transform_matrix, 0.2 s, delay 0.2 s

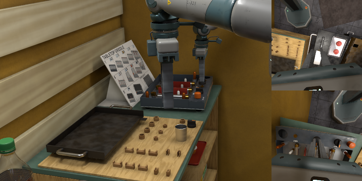R 271 -619 964, 0 0 -100, 31 95 0, 11. L 542 328 1199, 0 0 -100, 0 100 0, 28. Base. Camera 629 1234 1528, -1 -95 -31, -100 3 -6
right matrix: -0.952 0.306 -0.004 0.271 0.306 0.952 0.001 -0.619 0.004 0.000 -1.000 0.964; gripper: 0.011
left matrix: -1.000 0.000 0.000 0.542 0.000 1.000 0.005 0.328 0.000 0.005 -1.000 1.199; gripper: 0.028
base: 0.000 0.000 0.000

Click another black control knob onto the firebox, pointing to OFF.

right matrix: -0.952 0.306 -0.003 0.271 0.306 0.952 0.001 -0.618 0.003 0.000 -1.000 0.952; gripper: 0.000
